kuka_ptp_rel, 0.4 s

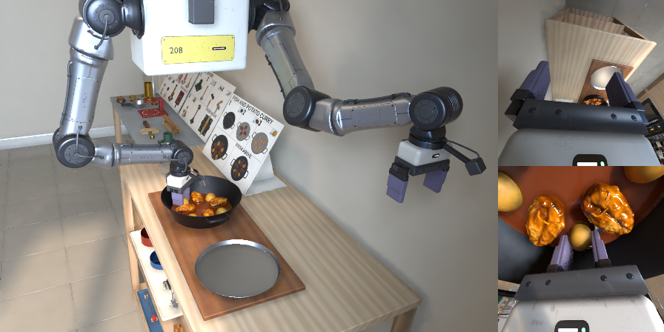R joints -4 22 -93 102 -6 -80 50, -14 -34 42, 1 0 -100, 70 -71 0, 33. L joints 54 -8 20 62 -23 -112 -15, 665 258 387, 0 1 -100, 0 -100 -1, 94. Torso joints 760. Base. Camera 1157 -384 786, -79 41 -45, 44 90 5

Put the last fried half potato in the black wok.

R: PTP_REL {A1 -0.07, A2 -0.15, A3 0.07, A4 -0.78, A5 -0.03, A6 0.62, A7 0.03}
R: GRIP(47.5)
L: PTP_REL {A1 -0.05, A2 0.00, A3 -0.01, A4 0.08, A5 -0.01, A6 -0.05, A7 -0.03}
